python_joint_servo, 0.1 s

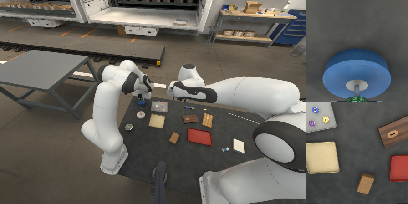R joints 36 1 3 123 0 56 39, 482 -19 295, 0 0 -100, 0 -100 0, 80. L joints 13 33 -12 115 9 51 -7, 591 351 51, -31 1 -95, -3 -100 0, 21. Camera -87 22 908, 61 18 -77, 28 -96 0
right.servo_j([0.629, 0.024, 0.051, 2.139, -0.001, 0.978, 0.681])
right.gripper.move(0.080)
left.servo_j([0.233, 0.577, -0.217, 2.015, 0.152, 0.888, -0.119])
left.gripper.move(0.021)

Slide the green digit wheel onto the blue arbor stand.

left.servo_j([0.229, 0.601, -0.212, 2.012, 0.158, 0.865, -0.122])
left.gripper.move(0.000)
